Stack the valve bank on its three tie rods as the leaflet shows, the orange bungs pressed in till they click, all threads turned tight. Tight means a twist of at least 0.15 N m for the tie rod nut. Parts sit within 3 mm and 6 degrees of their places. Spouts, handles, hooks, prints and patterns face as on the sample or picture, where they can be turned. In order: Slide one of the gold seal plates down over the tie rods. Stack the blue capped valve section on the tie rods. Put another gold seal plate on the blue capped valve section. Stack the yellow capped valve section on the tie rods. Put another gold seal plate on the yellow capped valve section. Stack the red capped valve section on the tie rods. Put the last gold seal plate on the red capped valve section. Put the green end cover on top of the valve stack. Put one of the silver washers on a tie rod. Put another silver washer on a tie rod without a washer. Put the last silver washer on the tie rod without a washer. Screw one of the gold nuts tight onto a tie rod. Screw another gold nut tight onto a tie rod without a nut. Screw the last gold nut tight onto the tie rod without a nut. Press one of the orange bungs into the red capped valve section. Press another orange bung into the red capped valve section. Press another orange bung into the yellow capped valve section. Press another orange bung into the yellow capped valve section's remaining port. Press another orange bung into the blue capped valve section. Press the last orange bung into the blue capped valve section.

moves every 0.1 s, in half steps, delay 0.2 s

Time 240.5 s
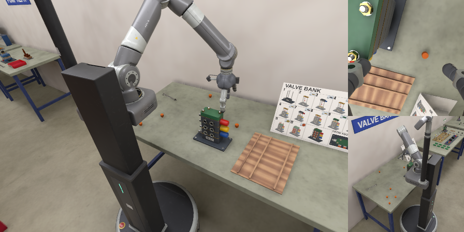C536 R553659489500600499538501593111t500434676i530624657m500568678r470624657e483522506

R466502503
R468502519t500498500
R475500530
R489500540t500502501
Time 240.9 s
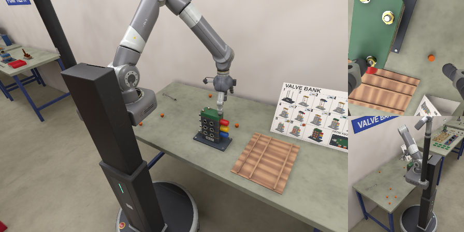C536 R547659485500600499537500593116t500428675i530624657m500568678r470624657e481519504

R509500540t500504501
R528502528t500505501
R538502507t500504501
R542500483
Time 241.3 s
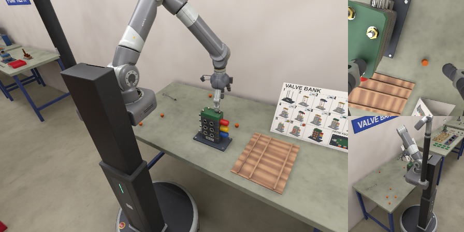C536 R546659493500600499537500593116t500428676i530624657m500568678r470624657e478519506

R533502467
R503500462e512498484
R479500466t500498499e500490486
R470500483t500497499
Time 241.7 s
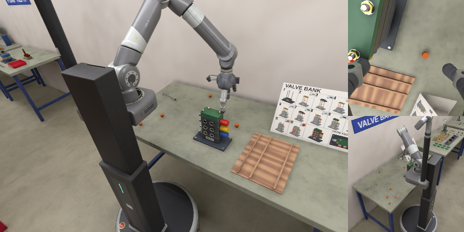C536 R553659489500600499537501593112t500432677i530624657m500568678r470624657e483522506

R466502501
R466502519
R475500530
R493500540
